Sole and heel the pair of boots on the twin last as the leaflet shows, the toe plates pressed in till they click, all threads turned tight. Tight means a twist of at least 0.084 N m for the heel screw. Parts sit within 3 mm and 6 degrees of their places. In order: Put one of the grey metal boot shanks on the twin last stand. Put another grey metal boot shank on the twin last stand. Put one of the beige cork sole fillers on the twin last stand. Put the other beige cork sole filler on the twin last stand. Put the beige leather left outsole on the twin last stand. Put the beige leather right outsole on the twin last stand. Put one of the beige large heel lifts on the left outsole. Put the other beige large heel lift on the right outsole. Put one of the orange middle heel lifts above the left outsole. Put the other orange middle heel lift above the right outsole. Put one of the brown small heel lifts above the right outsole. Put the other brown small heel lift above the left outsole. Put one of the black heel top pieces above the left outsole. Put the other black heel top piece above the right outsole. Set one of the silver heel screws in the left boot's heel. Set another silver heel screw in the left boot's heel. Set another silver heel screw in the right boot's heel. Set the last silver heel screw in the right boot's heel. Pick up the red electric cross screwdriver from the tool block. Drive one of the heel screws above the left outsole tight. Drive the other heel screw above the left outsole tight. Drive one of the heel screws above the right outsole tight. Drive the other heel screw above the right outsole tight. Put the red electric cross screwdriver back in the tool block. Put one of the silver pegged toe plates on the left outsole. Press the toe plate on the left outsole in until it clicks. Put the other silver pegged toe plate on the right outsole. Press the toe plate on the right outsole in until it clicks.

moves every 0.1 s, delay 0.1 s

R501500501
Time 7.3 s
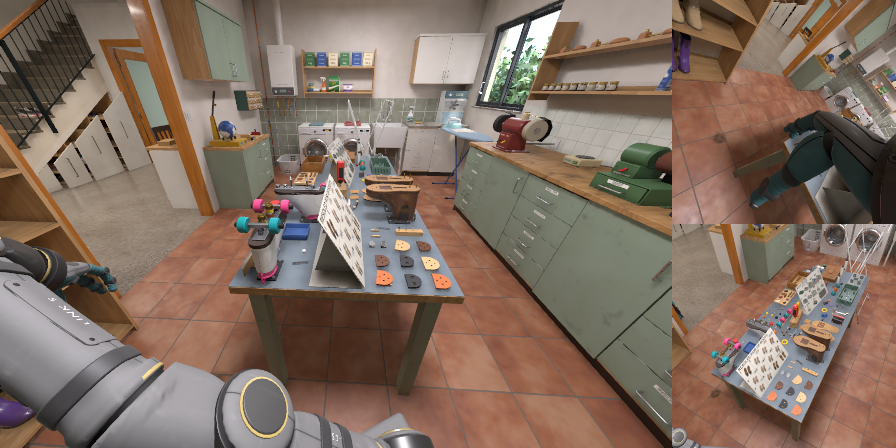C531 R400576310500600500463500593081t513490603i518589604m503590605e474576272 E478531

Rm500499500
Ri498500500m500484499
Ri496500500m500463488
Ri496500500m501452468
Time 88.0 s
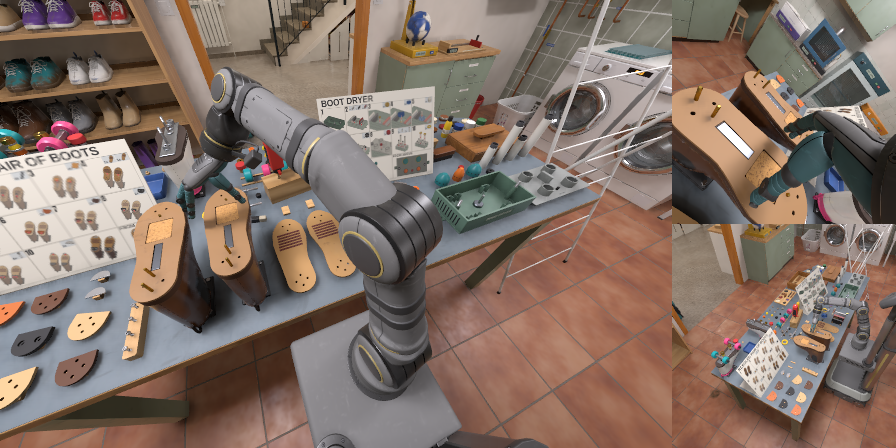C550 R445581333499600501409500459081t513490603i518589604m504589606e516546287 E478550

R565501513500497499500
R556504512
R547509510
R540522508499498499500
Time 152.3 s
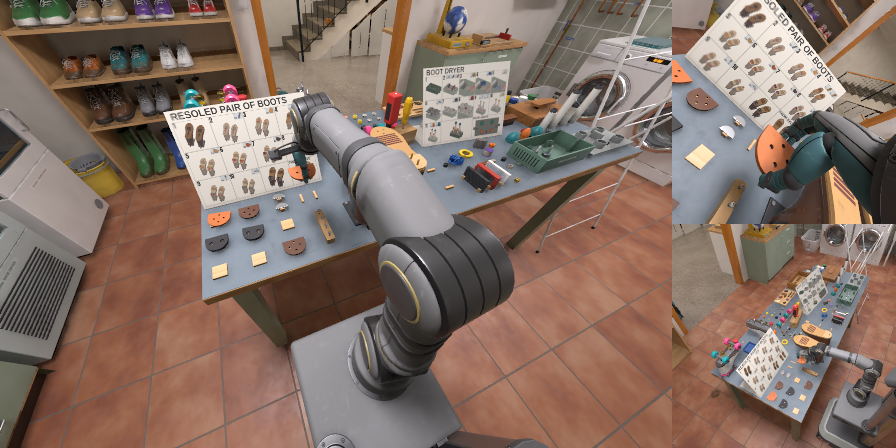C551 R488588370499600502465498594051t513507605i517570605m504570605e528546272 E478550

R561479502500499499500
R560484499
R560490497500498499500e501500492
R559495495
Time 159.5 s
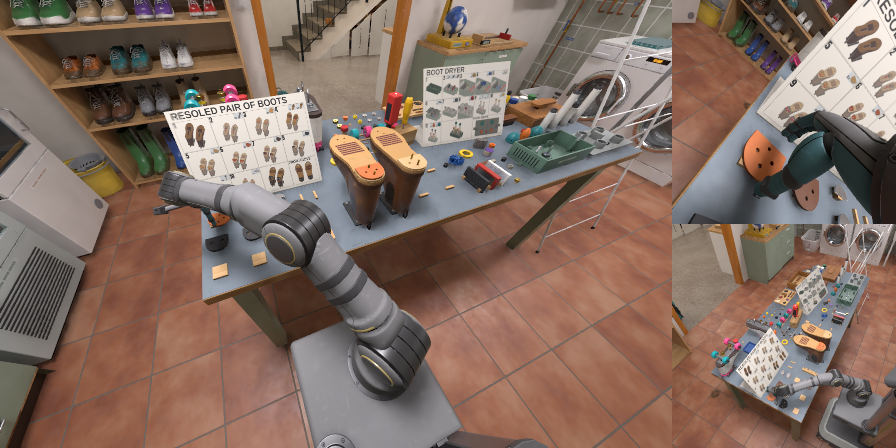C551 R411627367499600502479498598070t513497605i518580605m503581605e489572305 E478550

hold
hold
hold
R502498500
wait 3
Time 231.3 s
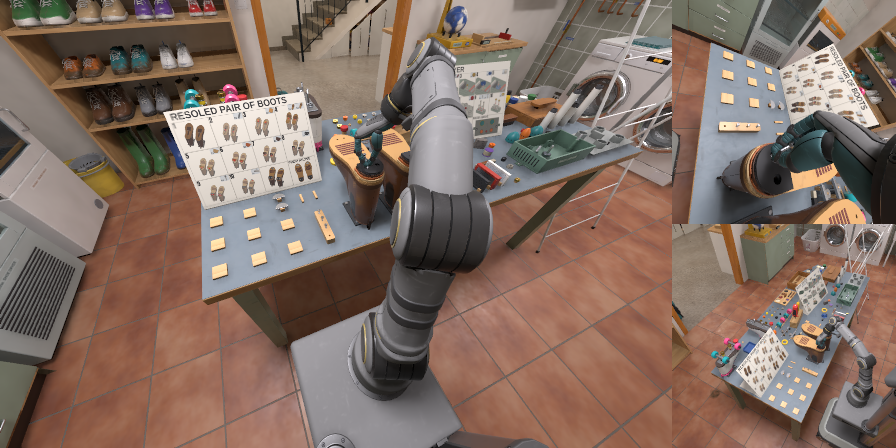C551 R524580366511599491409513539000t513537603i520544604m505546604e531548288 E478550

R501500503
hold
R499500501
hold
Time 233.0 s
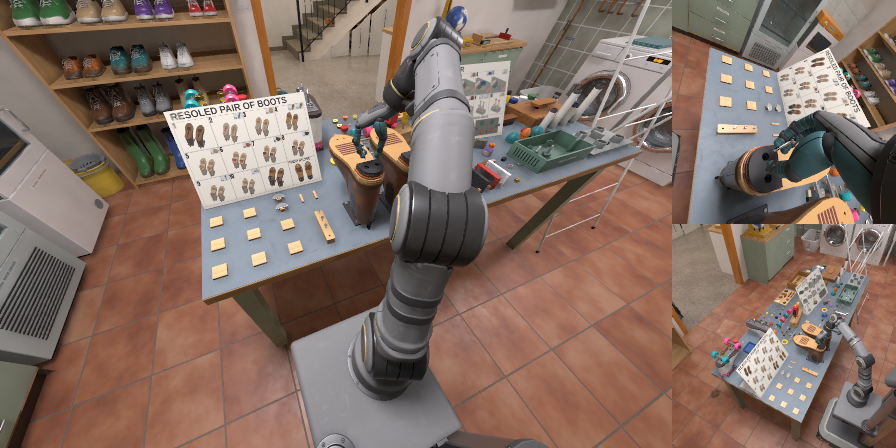C551 R524571366511599491409513539020t513524605i520556606m505556606e532549291 E478550

hold
hold
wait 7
Rt500506500i500493500m500494500
hold
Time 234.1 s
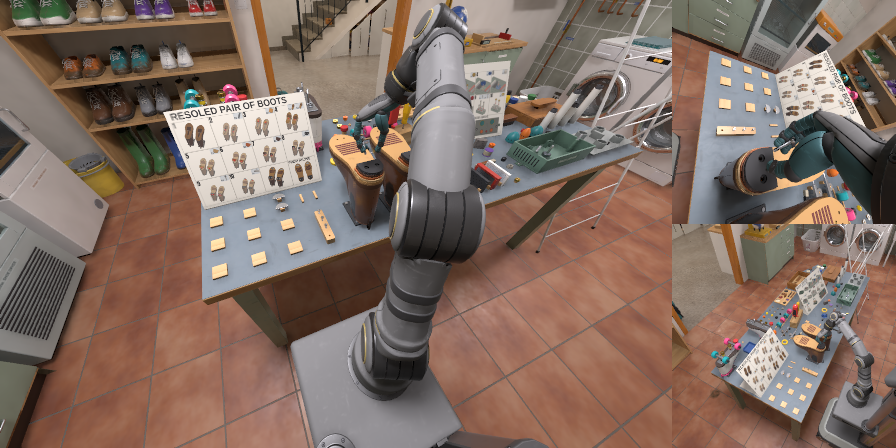C551 R524570366511599491409513539018t513524605i520555606m505555606e532549292 E478550

Rt500506500i500493500m500494500
Rt500506499i500492499m500494499
R500499501t500505500i500493500m500494500
Rt500505500i500493500m500494500
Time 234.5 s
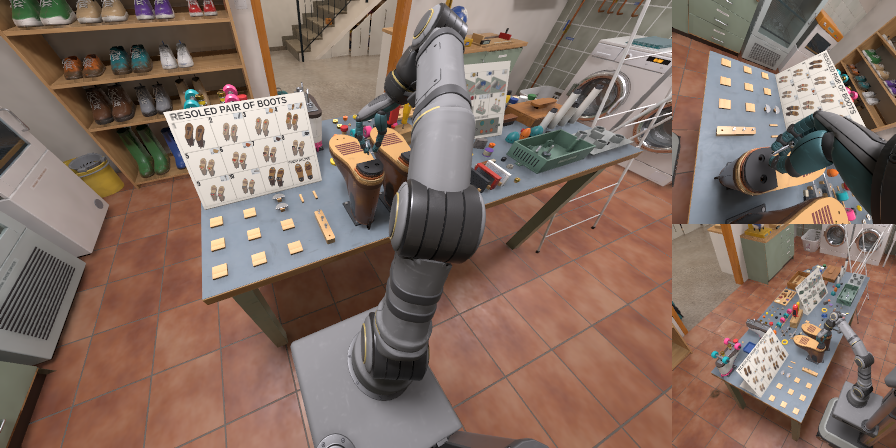C551 R524570366511599491409513539002t513532604i520546606m505547605e532549292 E478550

R500503501t500504500m500495500
R500507501m500499499
R499510501t500504499i499497499m500498499
R499510502m500498499
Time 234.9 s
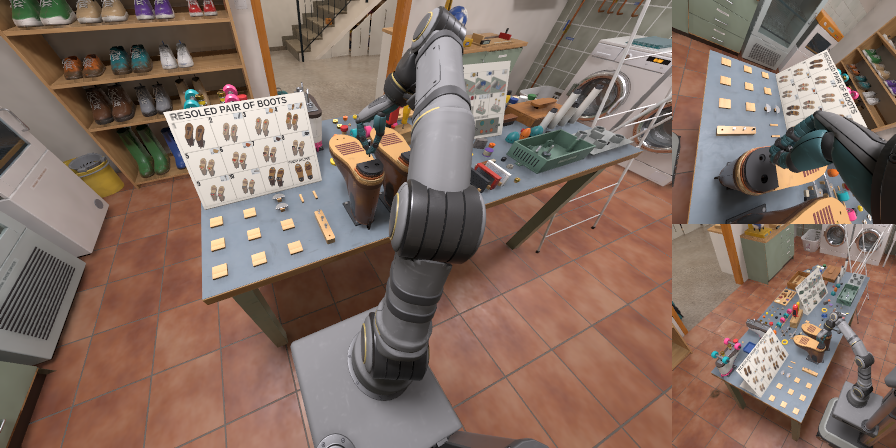C551 R524572367511599491409513539000t513535604i520542605m505543605e532549291 E478550

R499510502
R499511502t500502499
R499510502
R499509501
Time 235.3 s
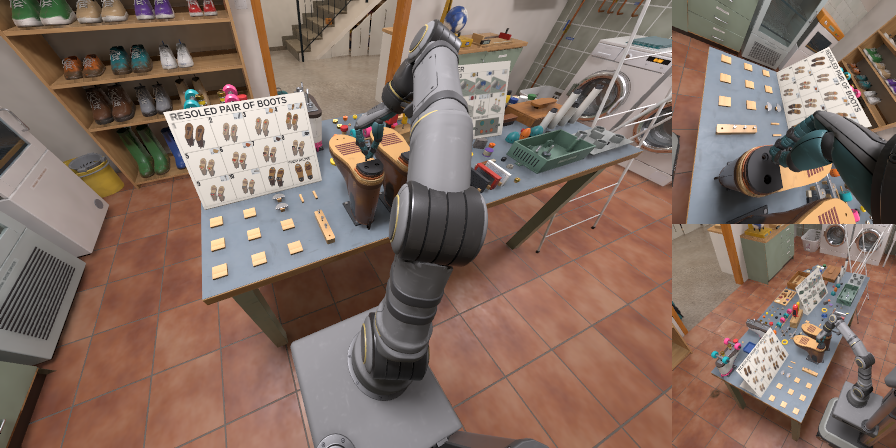C551 R524576367511599491409513539000t513537604i520541605m505541605e531548290 E478550

R499506501
hold
hold
hold
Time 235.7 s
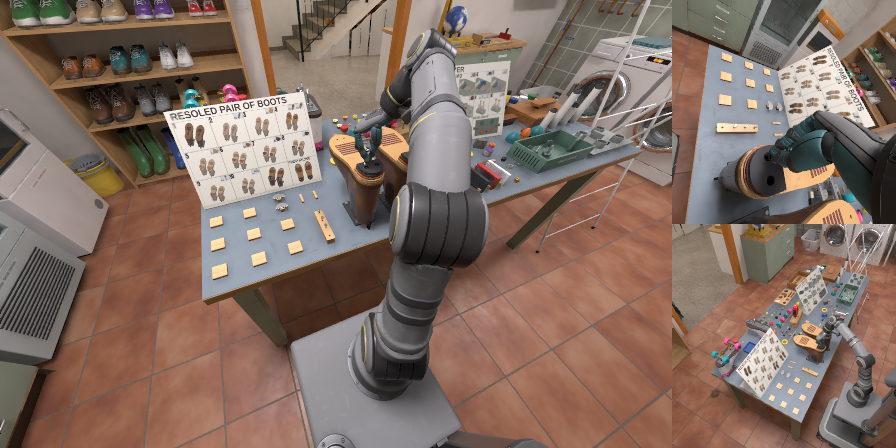C551 R523578367511599491409513539000t513537604i520541605m505542605e531548290 E478550

hold
hold
hold
hold
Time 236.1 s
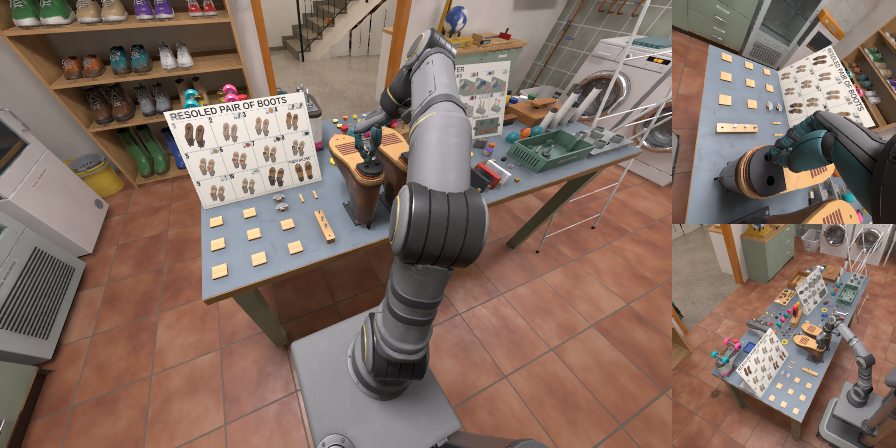C551 R523578367511599491409513539000t513537604i520541605m505542605e531548290 E478550

hold
hold
R501500500501500501500
R502501500501500502500
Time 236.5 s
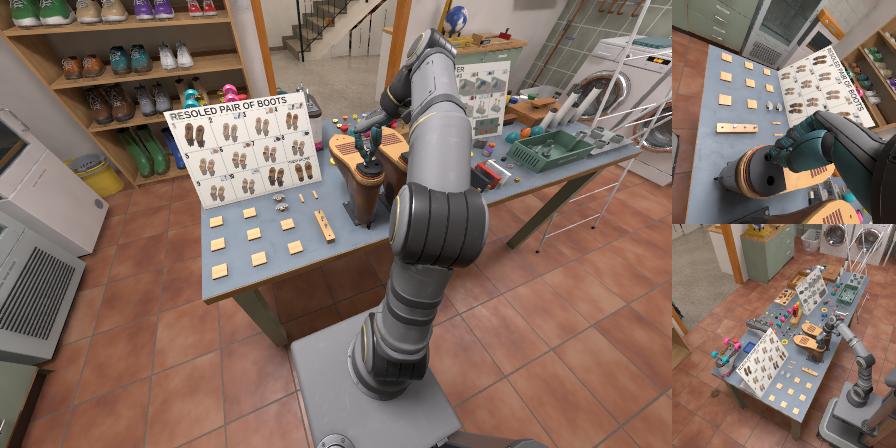C551 R523578367510599491409513539000t513537604i520541605m505542605e531548290 E478550

R503501500502500503500
R502501500502500503500
R502500500503500503500
R502501499502500503500
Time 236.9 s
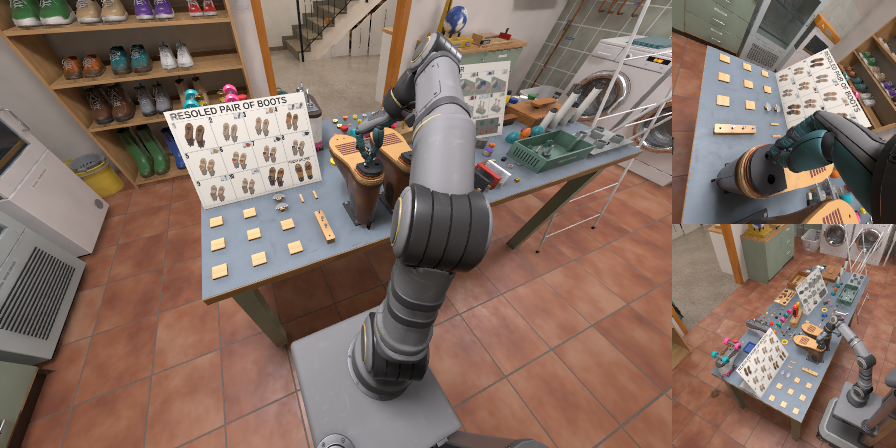C551 R524578367507600494408509539000t513537604i520541605m505542605e532548288 E478550

R502501499502500503500
R503501499502500503500
R502501500503500504500
R502501500
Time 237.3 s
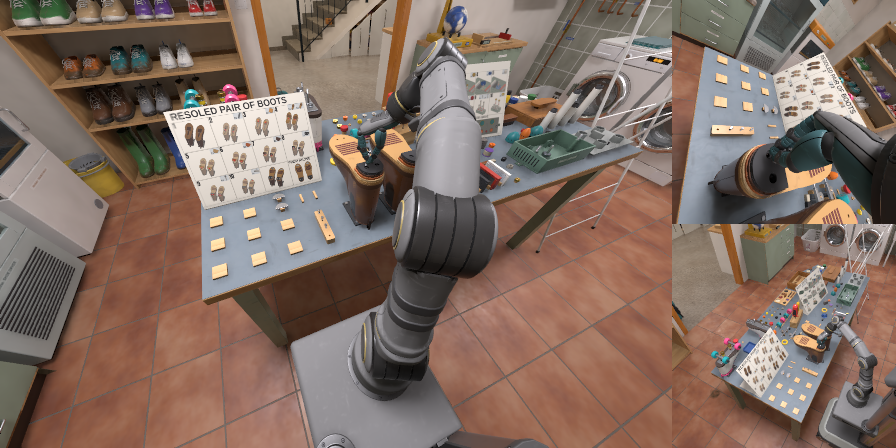C551 R525578367503600497408504539000t513537604i520541605m505542605e532548286 E478550

R502501500502499503500
R502501499502500503500
R502501499502500503500
R502501499502500503500
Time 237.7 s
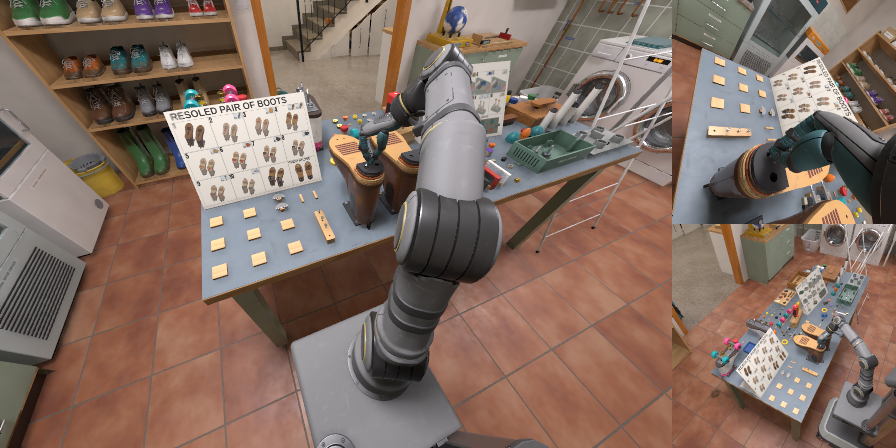C551 R525579366499600500408499539000t513537604i520541605m505542605e532547285 E478550

R502500500502500503500
R502500500502500503500
hold
hold
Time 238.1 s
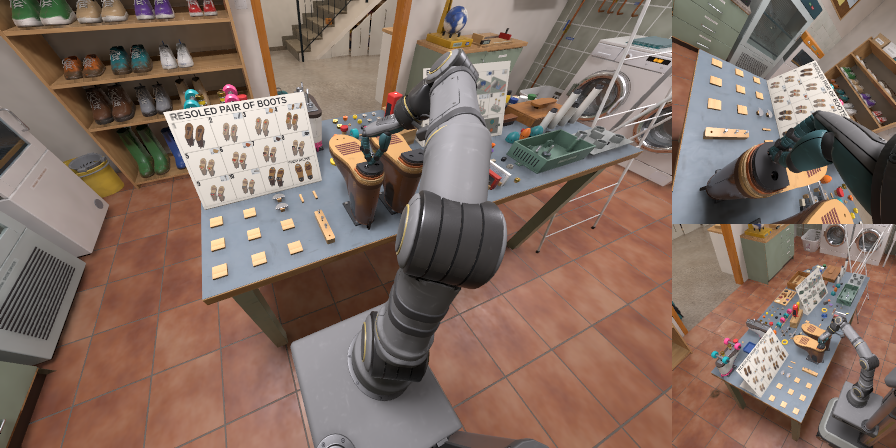C551 R526579366495600502408495539000t512537604i520541605m505542605e532547284 E478550

hold
hold
hold
hold
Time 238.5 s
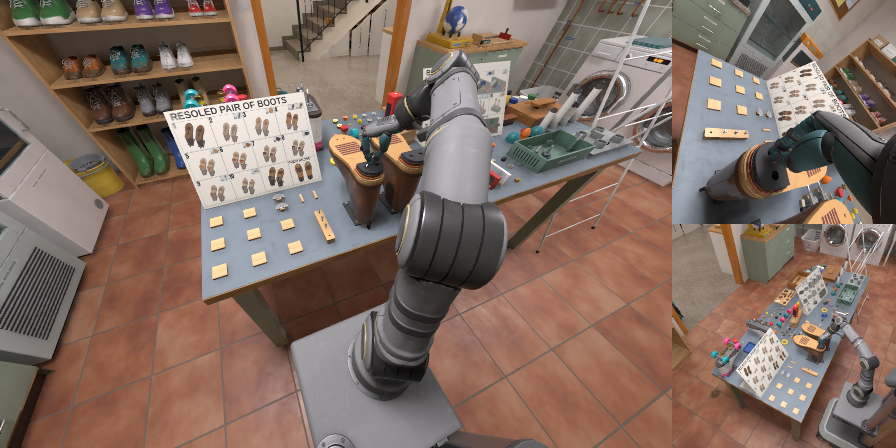C551 R526579366495600502408495539000t512537604i520541605m505542605e532547284 E478550

hold
R500501500
R499502500
R499503500
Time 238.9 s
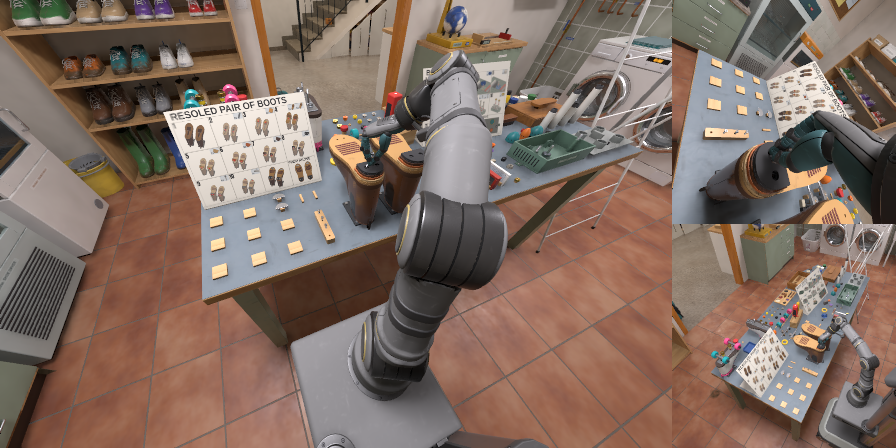C551 R526579366495600502408495539000t512537604i520541605m505542605e532547284 E478550

R500503500
R500504500
R500504500
R500504501
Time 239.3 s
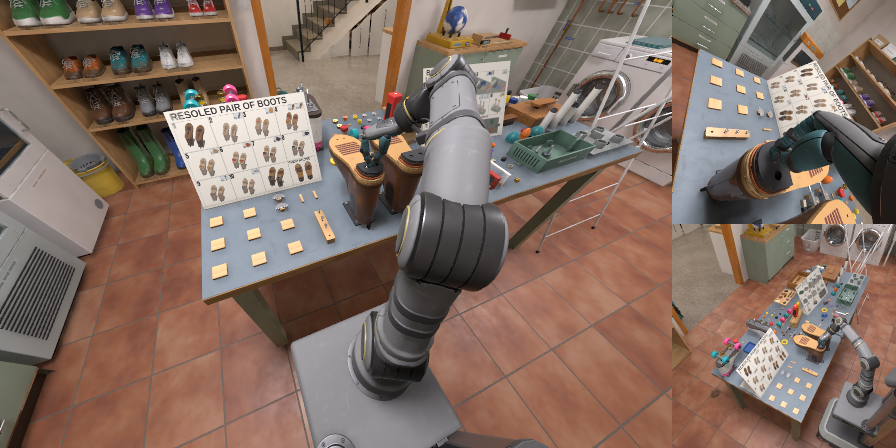C551 R525581366495600502408495539000t513537604i520541605m505542605e532547283 E478550

R500503501
hold
hold
hold
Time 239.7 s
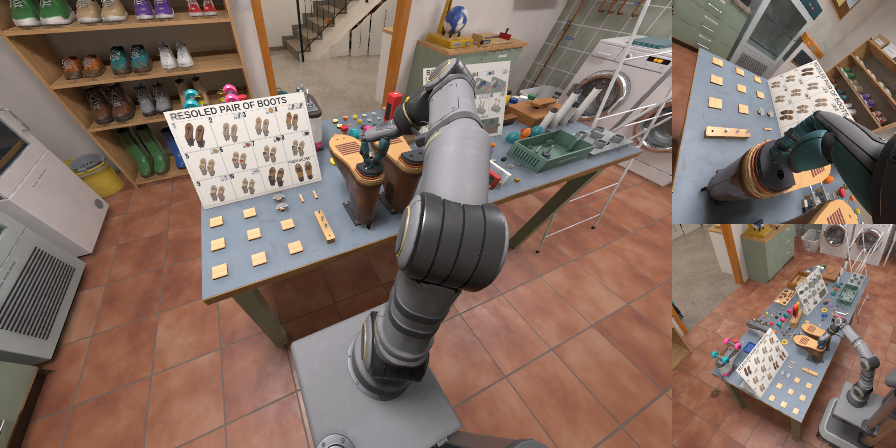C551 R525582366495600502408495539000t513537604i520541605m505542605e532547283 E478550

hold
hold
hold
Rt500501500i500500499m500501500
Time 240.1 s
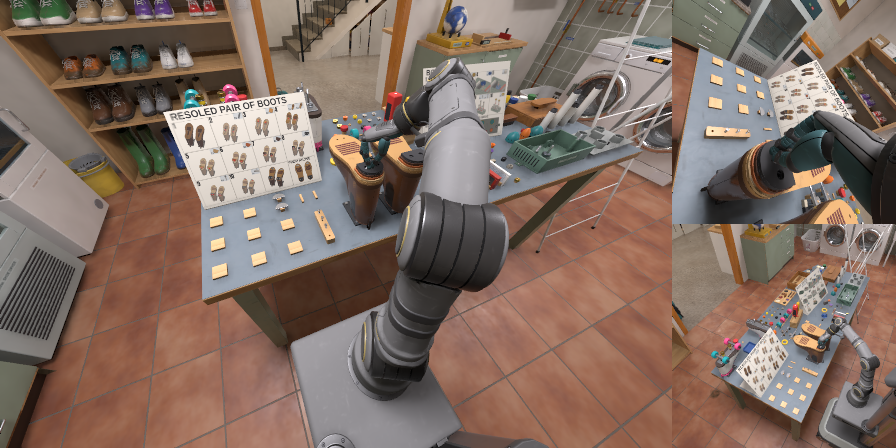C551 R525582366495600502408495539000t512537604i520541605m505542605e532547283 E478550

Rt500496500i500504500m500505500
Rt500491501i501510501m500509501
Rt500490501i501511501m500510501
R499500501i500508500
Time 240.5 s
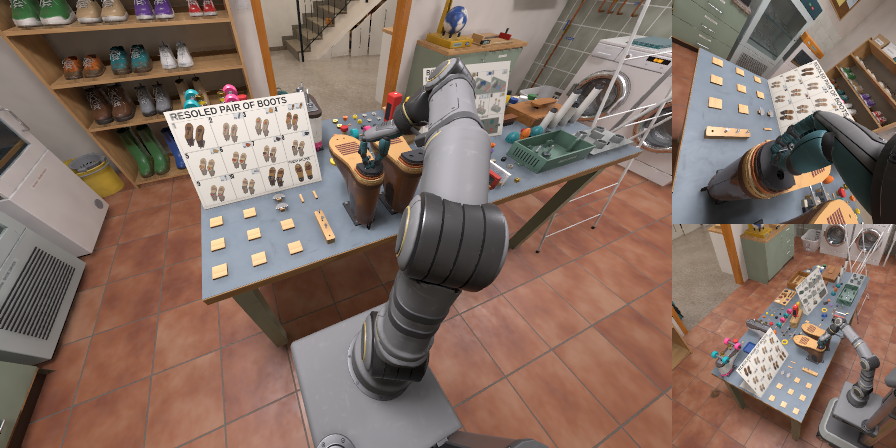C551 R525582366495600502408495539005t512531604i520548606m505549605e532547283 E478550

R498500502t500494500
R497500502
Rt500496500
R498500501m500500499
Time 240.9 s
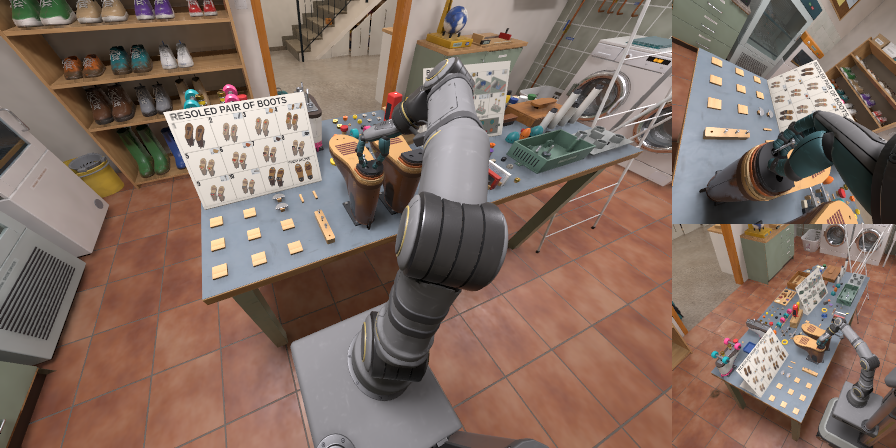C551 R525582366496600502408495539014t512525604i520552605m505553606e532547284 E478550

R498500501
R498500502
R498500502t501499500
R498500502t501500500
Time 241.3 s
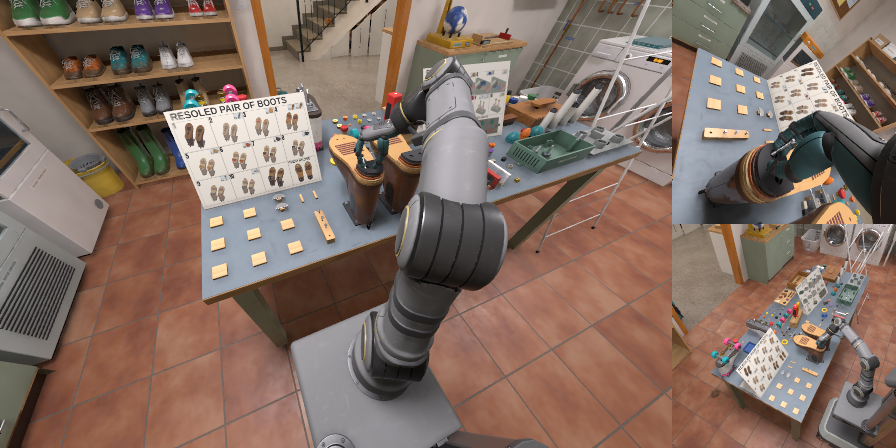C551 R524581367496600502408495539016t512524604i520552605m505552605e532547284 E478550

Rt501501500
hold
Rt500502500
hold
